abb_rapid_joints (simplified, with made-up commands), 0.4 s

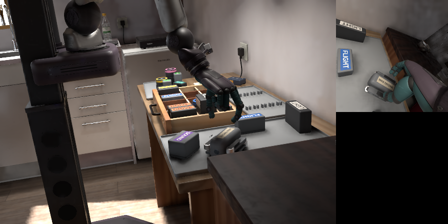R joints 38 45 -7 118 -1 -20 8, 395 -321 872, 0 0 -100, 66 -75 0, 56, tips 15 11 125, 24 82 126, 7 82 126, -10 40 66, -21 39 59. Torso joints 749. Base. Camera 68 -1181 1195, 19 93 -31, 97 -23 -10
MoveAbsJ [38.2,44.8,-7.0,118.5,-1.1,-19.9,8.4], v10, fine, tool0;
g_MoveTo 55.8;
Set_thumb [15.2,11.2,124.7];
Set_index [24.0,81.9,125.7];
Set_middle [6.5,82.0,125.6];
Set_ring [-9.7,40.1,65.7];
Set_little [-21.0,39.5,59.2];
Set_torso [748.9];
Set_base [0.0,0.0,0.0];

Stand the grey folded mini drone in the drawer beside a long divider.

MoveAbsJ [41.7,48.3,-5.4,115.5,-4.6,-20.9,8.3], v60, fine, tool0;
g_MoveTo 55.7;
Set_thumb [15.3,11.2,124.8];
Set_index [24.0,82.0,125.7];
Set_middle [6.5,82.2,125.6];
Set_ring [-9.7,40.1,65.3];
Set_little [-21.5,39.6,58.8];
Set_base [0.0,0.1,0.0];
